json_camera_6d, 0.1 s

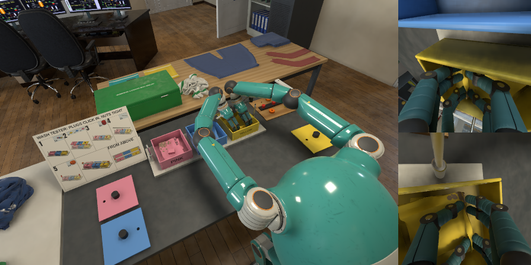R 272 -53 1139, 46 76 46, 28 37 -89, 2, tips 0 -10 144, 12 9 145, -12 10 145. L 199 -23 1118, 50 73 47, -27 -38 88, 3, tips 0 10 144, 12 -10 145, -12 -9 145. Base. Camera 850, -9 -70 -71
{"right": {"position": [0.272, -0.053, 1.139], "rotation": [0.843, -0.536, 0.045, 0.282, 0.370, -0.885], "gripper": 0.002, "thumb": [0.000, -0.010, 0.144], "index": [0.012, 0.009, 0.145], "middle": [-0.012, 0.010, 0.145]}, "left": {"position": [0.199, -0.023, 1.118], "rotation": [-0.823, 0.569, -0.008, -0.271, -0.380, 0.884], "gripper": 0.003, "thumb": [0.000, 0.010, 0.144], "index": [0.012, -0.010, 0.145], "middle": [-0.012, -0.009, 0.145]}, "base": [0.000, 0.000, 0.000]}

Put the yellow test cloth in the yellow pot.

{"right": {"position": [0.273, -0.051, 1.136], "rotation": [0.841, -0.538, 0.048, 0.264, 0.331, -0.906], "gripper": 0.017, "thumb": [0.000, -0.018, 0.145], "index": [0.012, 0.017, 0.146], "middle": [-0.012, 0.016, 0.146]}, "left": {"position": [0.202, -0.022, 1.116], "rotation": [-0.823, 0.567, -0.007, -0.245, -0.344, 0.906], "gripper": 0.018, "thumb": [0.000, 0.018, 0.146], "index": [0.012, -0.017, 0.146], "middle": [-0.012, -0.017, 0.146]}, "base": [0.000, 0.000, 0.000]}
